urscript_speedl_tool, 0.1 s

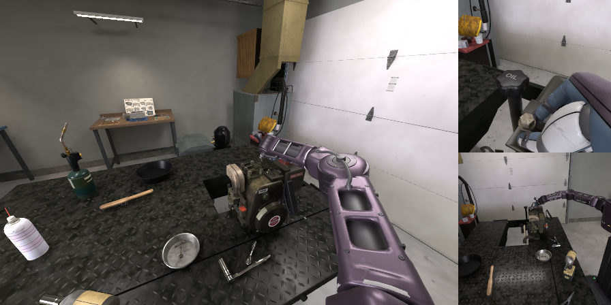R 159 357 694, -35 76 55, 84 -1 54, 0, tips 13 32 105, 14 48 106, 6 37 56, -8 34 50, -18 34 46. Base. Head -32 26. Camera 683, 0 44 90, 100 0 0

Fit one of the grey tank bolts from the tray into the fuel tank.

speedl(in_tool([0.000, 0.000, 0.000, 0.00, 0.00, 0.00]), a=5)
rq_move(255)
set_thumb([0.000, -0.031, 0.001])
set_index([0.000, 0.032, 0.002])
set_middle([0.000, 0.000, 0.000])
set_ring([0.000, 0.000, 0.000])
set_little([0.000, 0.000, 0.000])
set_base([0.000, 0.000, 0.00])
set_head([0.00, 0.00])
